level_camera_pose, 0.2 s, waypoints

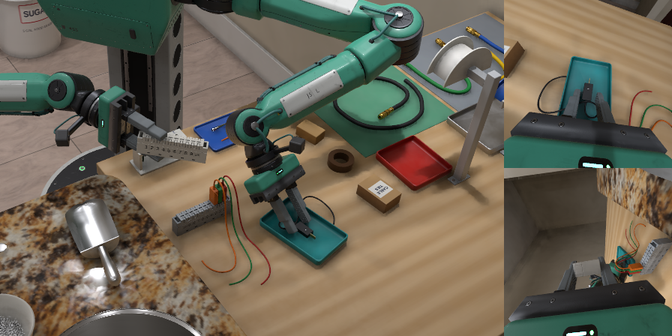R -106 926 1039, 83 8 -56, -9 100 1, 39. L 161 1101 1031, 51 71 -48, -68 0 -73, 30. Camera 1973, 5 68 73, 100 -7 0
R474731510583508444491600501039 L540775508551571452432500427030

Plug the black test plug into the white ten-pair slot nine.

R473731510583508444491600501029 L540775508552571452432500427000
